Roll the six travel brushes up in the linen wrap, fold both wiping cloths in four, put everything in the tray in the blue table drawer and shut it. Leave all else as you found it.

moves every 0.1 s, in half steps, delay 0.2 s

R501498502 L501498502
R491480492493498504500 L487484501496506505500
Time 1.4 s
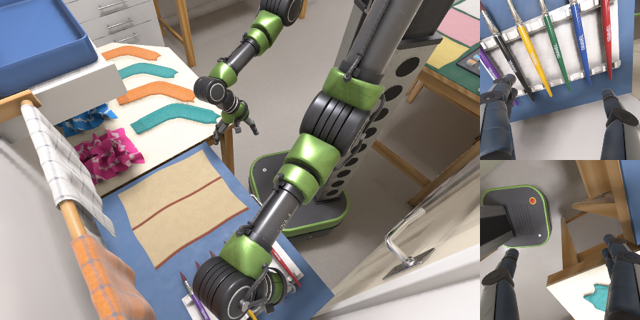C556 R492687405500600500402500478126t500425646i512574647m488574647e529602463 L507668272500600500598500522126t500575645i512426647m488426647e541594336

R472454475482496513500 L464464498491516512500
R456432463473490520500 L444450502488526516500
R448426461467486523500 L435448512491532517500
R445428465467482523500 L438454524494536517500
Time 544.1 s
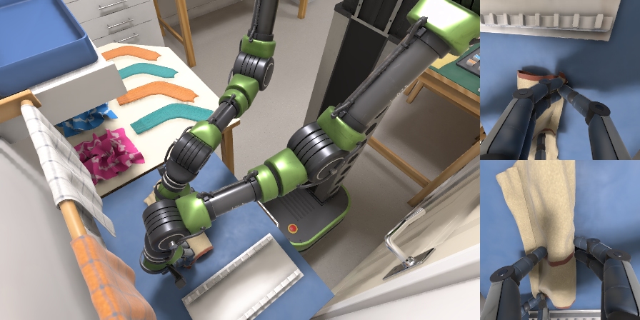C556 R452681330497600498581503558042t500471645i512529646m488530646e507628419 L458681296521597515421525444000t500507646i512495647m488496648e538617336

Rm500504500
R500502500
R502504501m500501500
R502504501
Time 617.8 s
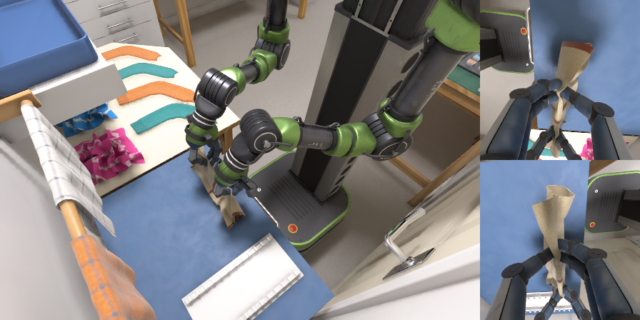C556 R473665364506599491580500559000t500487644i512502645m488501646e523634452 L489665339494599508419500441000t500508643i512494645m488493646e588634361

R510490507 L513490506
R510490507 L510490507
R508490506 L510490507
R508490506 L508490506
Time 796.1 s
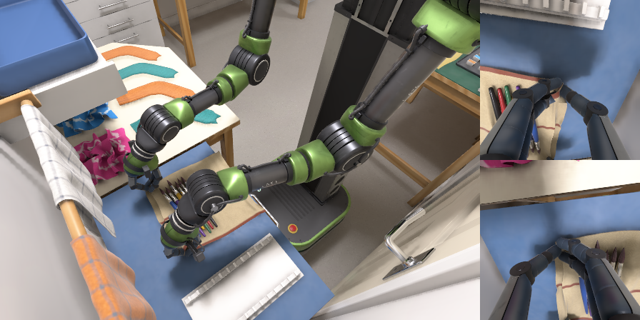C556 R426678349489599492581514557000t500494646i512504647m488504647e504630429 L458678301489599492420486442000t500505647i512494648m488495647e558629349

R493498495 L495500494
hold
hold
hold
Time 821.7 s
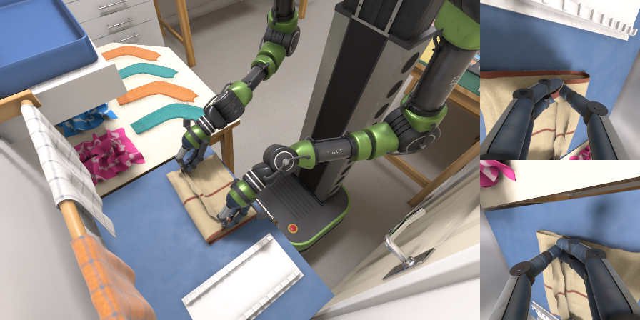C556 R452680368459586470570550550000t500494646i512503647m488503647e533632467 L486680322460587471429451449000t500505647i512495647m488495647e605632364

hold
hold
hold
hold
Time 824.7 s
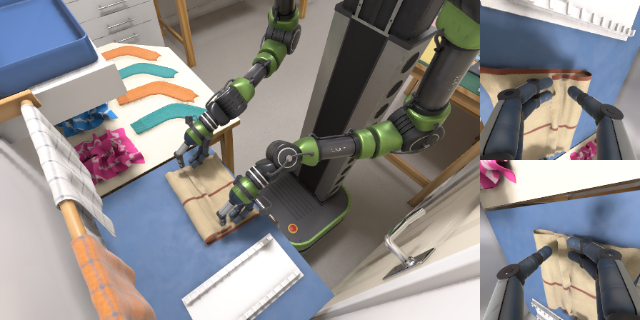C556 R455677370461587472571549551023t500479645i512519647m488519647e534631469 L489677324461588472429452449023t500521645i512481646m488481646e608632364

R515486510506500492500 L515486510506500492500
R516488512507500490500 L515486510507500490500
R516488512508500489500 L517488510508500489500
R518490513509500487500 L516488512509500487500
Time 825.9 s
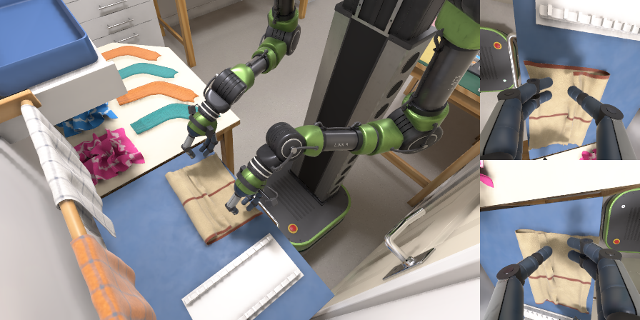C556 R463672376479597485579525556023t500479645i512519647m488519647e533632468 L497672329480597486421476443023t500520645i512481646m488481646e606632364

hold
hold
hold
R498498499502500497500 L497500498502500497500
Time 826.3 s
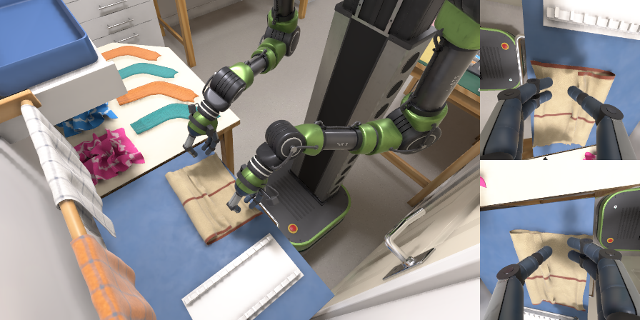C556 R465672377483598488580521557023t500479645i512519647m488519647e533632467 L498672330484598488421480443023t500520645i512481646m488481646e605632364

R492498497505500493500 L492500494505500493500
R485500494509500487500 L486500488509500487500
R477502491514500480500 L482502484513500482500
R472502487516500477500 L478502482516500477500
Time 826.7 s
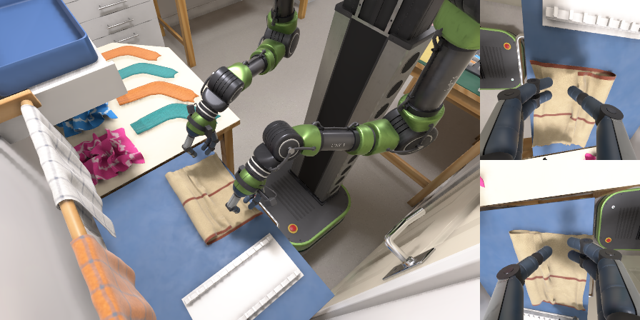C556 R464672376487599490580517557023t500479645i512519647m488519647e531633464 L497672330487599491420485442023t500520645i512481646m488481646e601633364

R470500486517500476500 L475500480519500474500
R470500486519500474500 L474500481519500474500
R470500486519500474500 L474500481519500474500
R470500486519500474500 L476500483519500474500
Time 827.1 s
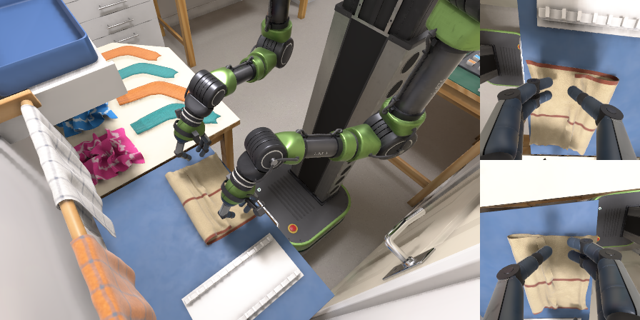C556 R459672375500600500582501558023t500479645i512519647m488519647e526634454 L494672327500600501419501441023t500520645i512481646m488481646e591634361

R470500486519500474500 L475500480519500474500
R470502486519500474500 L475502480519500474500
R472504487519500474500 L475506480517500476500
R475508487517500476500 L477510484517500476500
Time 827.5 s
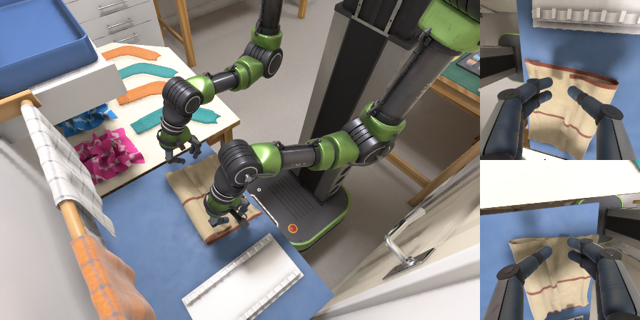C556 R454673372516598512580480557023t500479645i512519647m488519647e515634441 L489673323517598513421521443023t500520645i512481646m488481646e575633356

R478514487516500477500 L482514484516500477500
R483518490514500480500 L484518488514500480500
R486520492512500484500 L487520491512500484500
R492518494508500489500 L492518494508500489500
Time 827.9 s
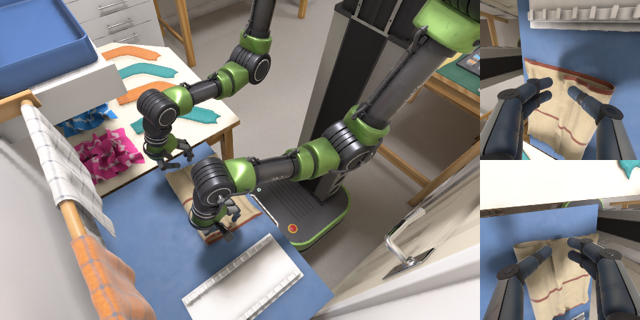C556 R449675369533592523575460553023t500479645i512519647m488519647e503630429 L485676320533591524426541447023t500520645i512481646m488481646e559629349

R495514497505500493500 L495512497505500493500
R498506499502500497500 L498506499502500497500
L500502500
hold
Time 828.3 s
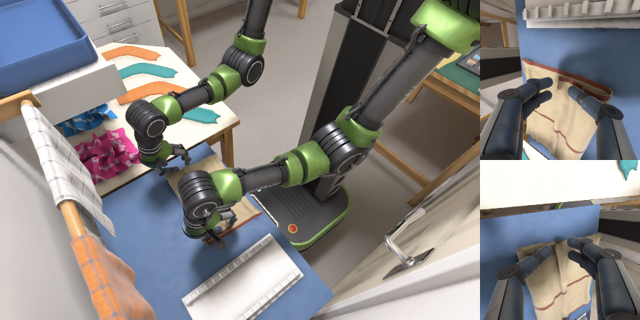C556 R448678369538589527572454551023t500479645i512519647m488519647e499628426 L484678319538588528428547448023t500520645i512481646m488481646e555628347

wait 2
R498500499 L498500499
R495500497 L495500497
R493500495 L493498495
R493500495 L493498495
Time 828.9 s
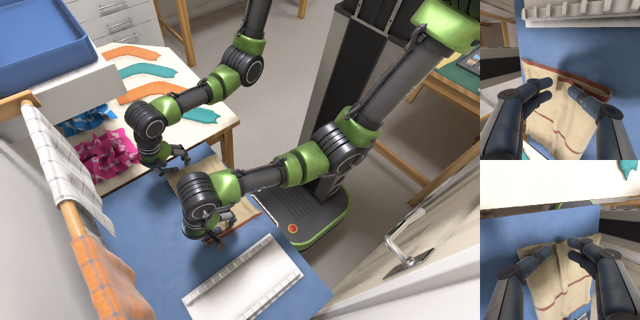C556 R447678368538588527572453551023t500479645i512519647m488519647e498628425 L483679319538588528429547448023t500520645i512481646m488481646e554627346

R493500495 L493498495
R493498495 L492500494
R493498495 L492500494
R493498495 L493500495
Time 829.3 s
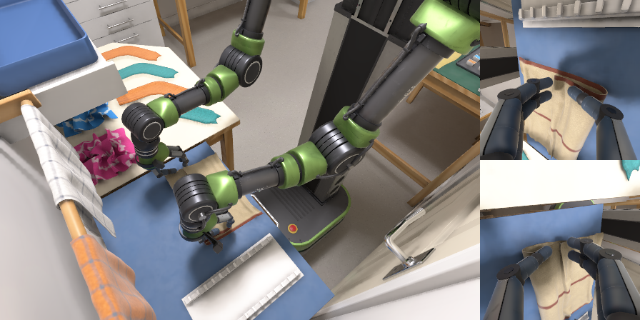C556 R446678367538588527572453551023t500479645i512519647m488519647e497627424 L482679318538588528429547448023t500520645i512481646m488481646e553627346

R492500494 L493500495
R492500494 L493498495
R493500495 L493498495
R495500497 L493498495
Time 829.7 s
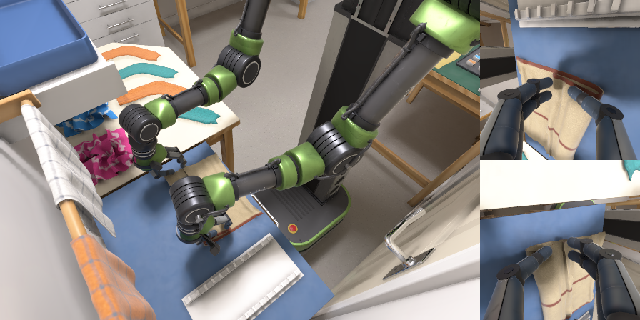C556 R444678366538588527572453551023t500479645i512519647m488519647e496626423 L480679317538588528429547448023t500520645i512481646m488481646e551626345

R497498498
hold
hold
hold
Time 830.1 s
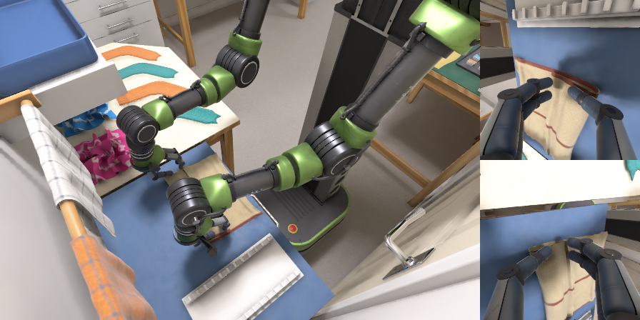C556 R443679365538588527572453551023t500479645i512519647m488519647e495626422 L479679316538588528429547448023t500520645i512481646m488481646e550625344

R503500500 L502500501
R501502498 L500502500
R500502497 L498502499
R498502496 L497502498
R496502495 L497502498
R496502495 L495502497
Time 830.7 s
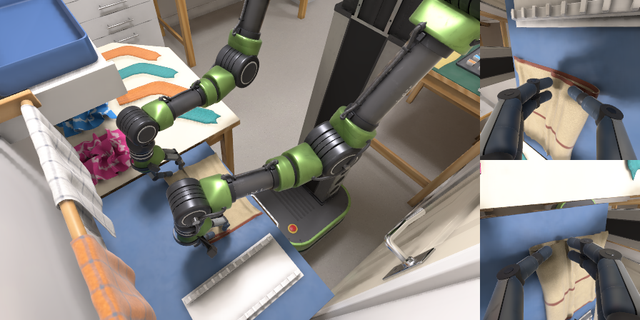C556 R443679365538588527572453551023t500479645i512519647m488519647e495625421 L479679316538588528429547448023t500520645i512481646m488481646e549625344

R493502495 L495500497
R493500495 L493498495
R493500495 L495498497
R493500495 L495500497
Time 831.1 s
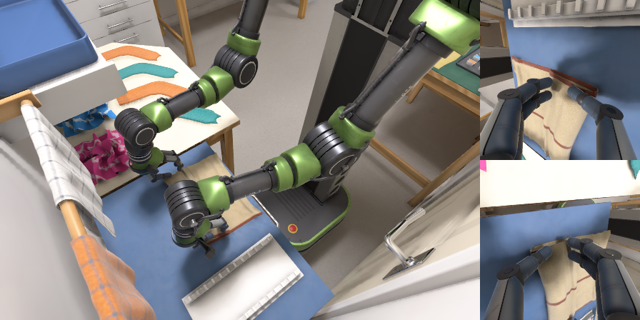C556 R442679364538588527572453551023t500479645i512519647m488519647e494625420 L478680315538588528429547448023t500520645i512481646m488481646e548624343

R493500495 L495500497
R493498495 L495498497
R495498497 L498498496
R497498498
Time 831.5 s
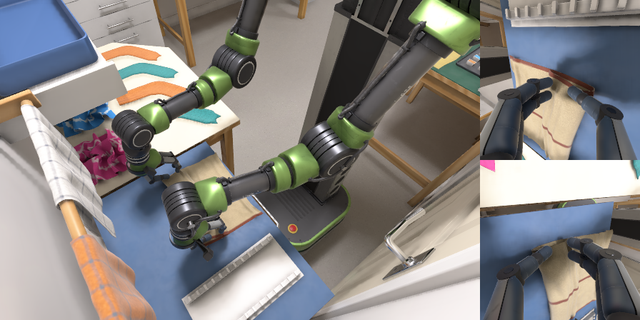C556 R441680363538588527572453551023t500479645i512519647m488519647e493624419 L476680314538588528429547448023t500520645i512481646m488481646e547624343

L500500500
hold
hold
hold
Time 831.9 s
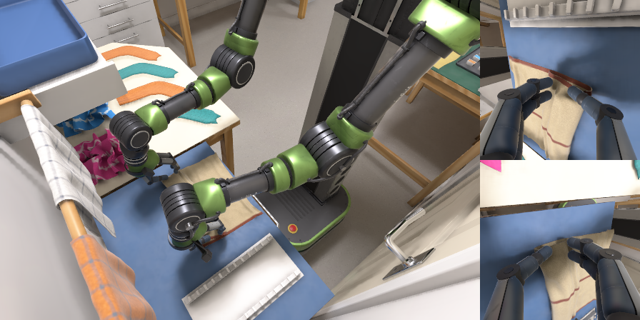C556 R440680362538588527572453551023t500479645i512519647m488519647e492623418 L476680313538588528429547448023t500520645i512481646m488481646e546623342

L500498500
hold
R500500500 L498498499
R498500499 L497498498
R497498498 L495498497
R497498498 L495498497
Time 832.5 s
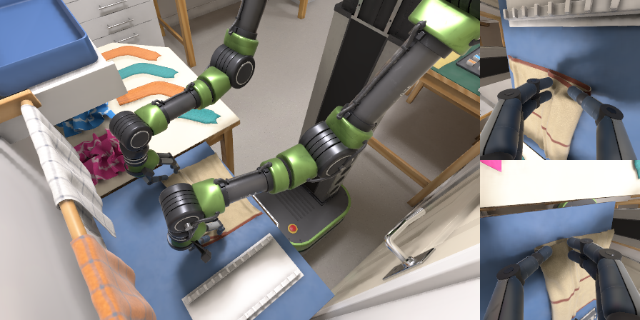C556 R440680362538588527572453551023t500479645i512519647m488519647e492623418 L475680313538588528429547448023t500520645i512481646m488481646e546623342

L495498497
R498498499 L498498496
L498498496
R498498499
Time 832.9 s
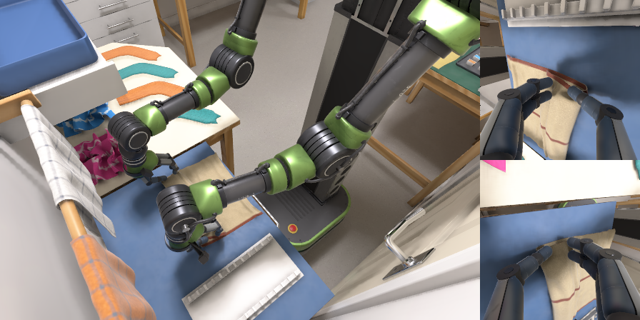C556 R439680362538588527572453551023t500479645i512519647m488519647e491623418 L474680312538588528429547448023t500520645i512481646m488481646e545622341

hold
hold
hold
hold
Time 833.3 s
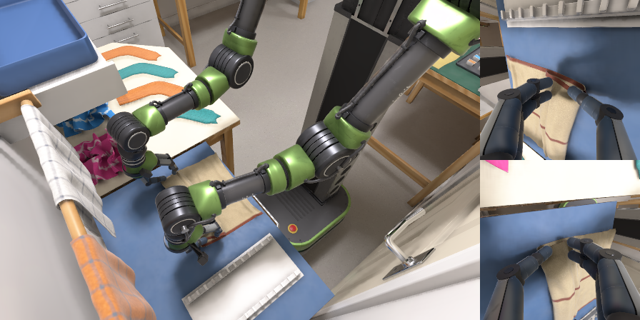C556 R438680361538588527572453551023t500479645i512519647m488519647e491622417 L474680312538588528429547448023t500520645i512481646m488481646e544622341

R503492502 L502492501
R503484502 L502484501
R503472502 L503472502
R505466503499500502500 L507466505499500502500
R517466510495500507500 L516466512495500507500
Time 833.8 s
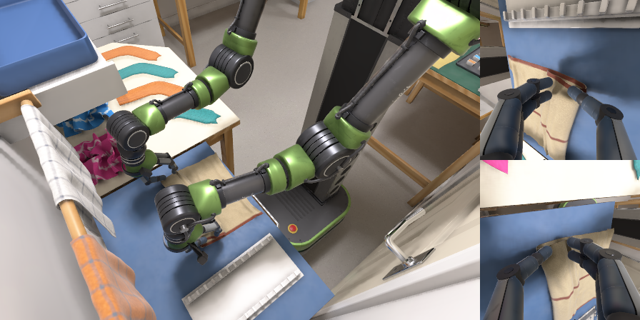C556 R438678361538589527572454551023t500479645i512519647m488519647e491623417 L474678312538588528428547448023t500520645i512481646m488481646e544622341

R532472518492500511500 L528472520492500511500
R543480523490500515500 L538480529490500515500
R547486524490500515500 L541486532490500515500
R547490524488500516500 L543492533490500515500
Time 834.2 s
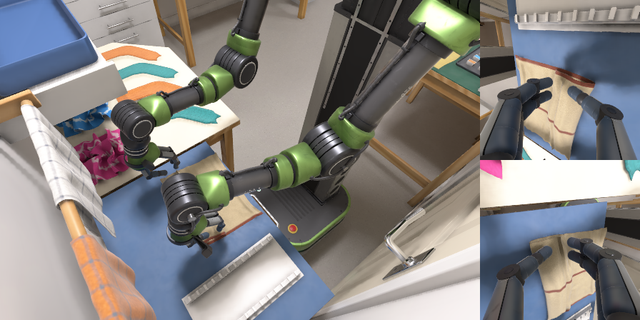C556 R442673363534591524574459553023t500479645i512519647m488519647e494625420 L477673314534591525426542447023t500520645i512481646m488481646e548624343

R544492524488500516500 L542494530488500516500
R546494525488500516500 L542496530488500516500
R546496525490500515500 L542496530488500516500
R547498526490500515500 L542498530490500515500
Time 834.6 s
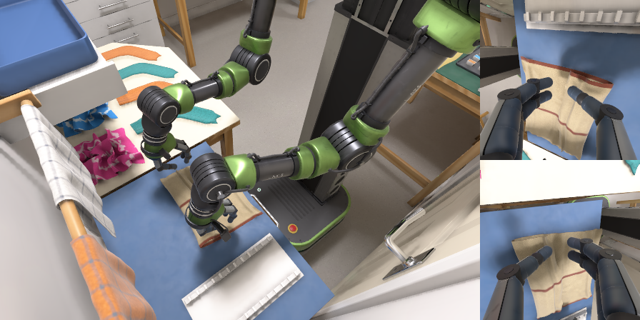C556 R449671367524596517578471555023t500479645i512519647m488519647e505630430 L484671319524595518423530444023t500520645i512481646m488481646e561630350

R547502524490500515500 L542502530490500515500
R547506524490500515500 L541506529490500515500
R545510522490500515500 L541510529490500515500
R544512524491500513500 L539512528491500513500
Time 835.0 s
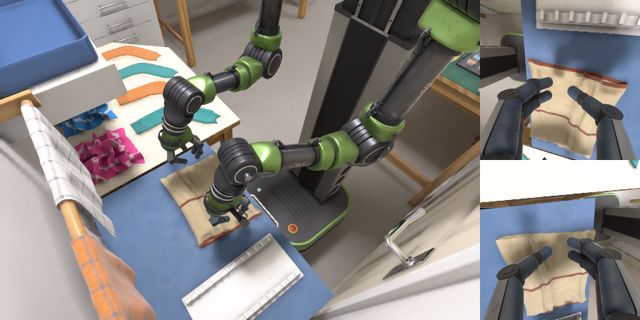C556 R458671371514598510580482557023t500479645i512519647m488519647e515633440 L491671325515598511420518442023t500520645i512481646m488481646e575633356

R544514524491500513500 L539512528491500513500
R543512523491500513500 L537512527491500513500
R539512521491500513500 L534512524492500511500
R533508516493500510500 L528510520493500510500
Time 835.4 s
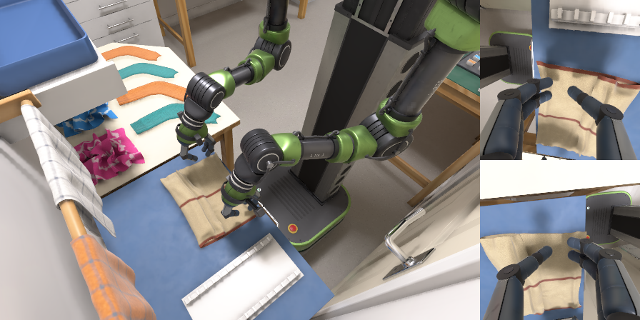C556 R465673376506600504581493558023t500479645i512519647m488519647e523634452 L498674329506600505419508442023t500520645i512481646m488481646e588634361

R524506512495500507500 L520506514495500507500
R513504506 L511504508
L507502505499500502500
hold
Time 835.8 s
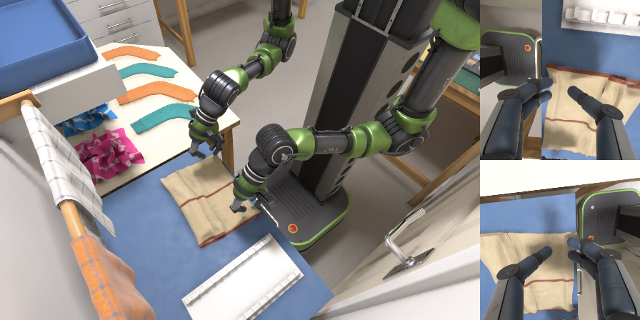C556 R471675378500600500582500558023t500479645i512519647m488519647e529633461 L502675333501600501419501441023t500520645i512481646m488481646e599633363

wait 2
R504500501 L503500500
R504504501 L501504498
R506510502 L501510498
R508514503 L501514498
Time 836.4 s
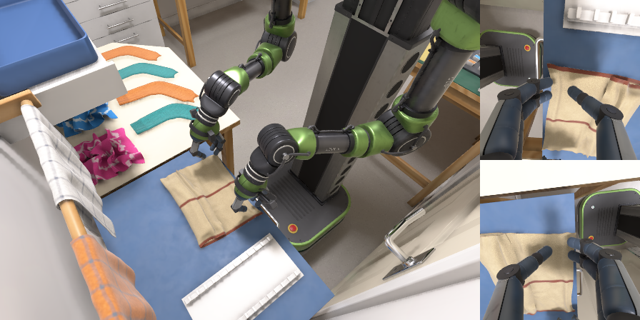C556 R471675378500600500582500558023t500479645i512519647m488519647e529633462 L503676333500600500419500441023t500520645i512481646m488481646e600633363

R508516503 L501516498
R508518503 L501518498
R507518505 L501518498
R507518505 L503518500
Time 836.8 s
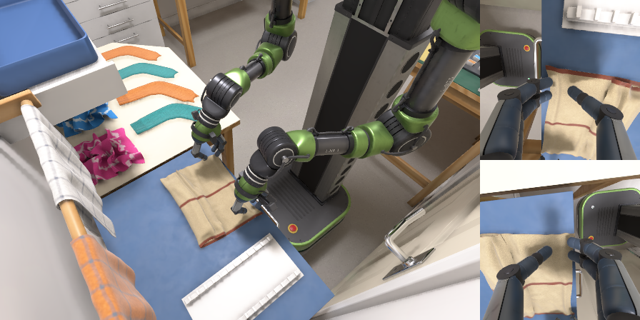C556 R472678378500600500582500558023t500479645i512519647m488519647e530633463 L502678332500600500419501441023t500520645i512481646m488481646e600633364

R505518503 L503518500
R502518501 L502518501
R502514501 L502514501
R502510501 L502510501
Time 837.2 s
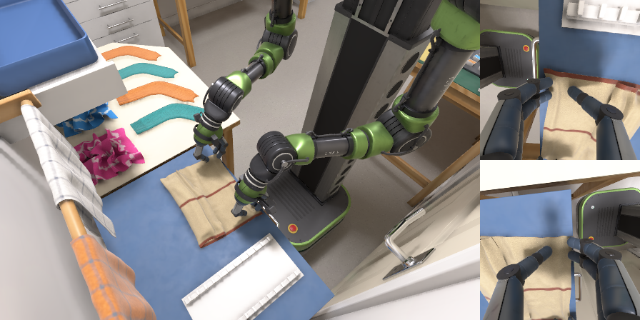C556 R473682379500600500582500558023t500479645i512519647m488519647e530633464 L502682332500600500419500441023t500520645i512481646m488481646e600633364

hold
hold
Rm500501500 Li500500501m500500501
Lt500498500i500501500m500501500
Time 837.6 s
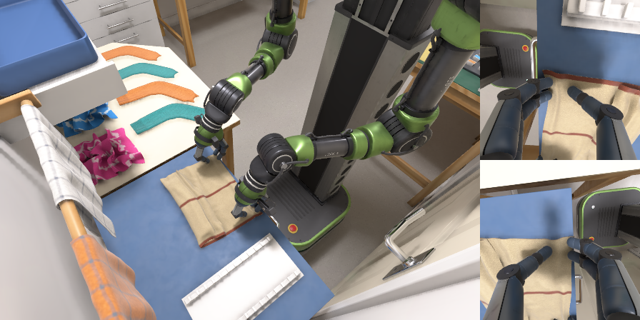C556 R473683379500600500582500558022t500479645i512519646m488519647e530633464 L502683332500600500419500441023t500520645i512481646m488481646e600633364

Lt500495498i500503499m500503499
Rt500504500i500496500m500497500 Lt500492498i500505499m500505499
Rm500496500 Lt500490497i500508498m500508498
Rt500504500i500496500m500496500 Lt500491497i500507498m500507498
Rt500504500i500496500m500496500 Lt500493497i500507498m500507498
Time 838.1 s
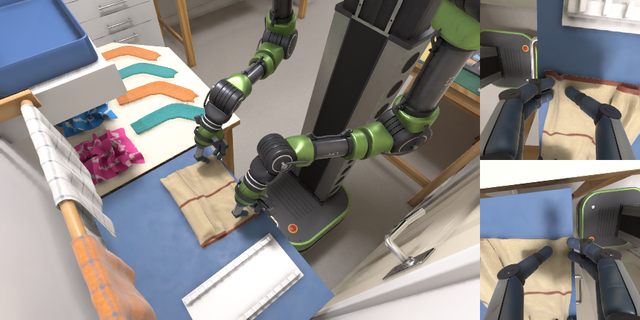C556 R473683379500600500582500558020t500481645i512517646m488518646e530633464 L503683332500600500419500441013t500514643i512484645m488484645e600633364

Rt500504500i500496500m500496500 Lt500495498i500505499m500505499
Rt500504500i500496500m500496500
Rt500504500i500496500m500496500 Lt500498500i500503500m500503500
Rt500504500i500496500m500496500 Lt500498500
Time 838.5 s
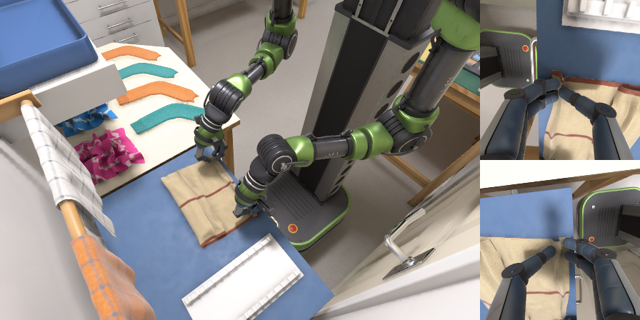C556 R473683379500600500582500558010t500486645i512513646m488513646e530633464 L503684332500600500419500441000t500506640i512492643m488492643e600633364

Rt500504501i500496501m500496501 Lt500497500i500502500m500503500
Rt500504501i500496501m500496501 Li500503499m500503499
Rt500505500i500495500m500496500 Lt500496499m500504499
Rt500505500i500495500m500494500
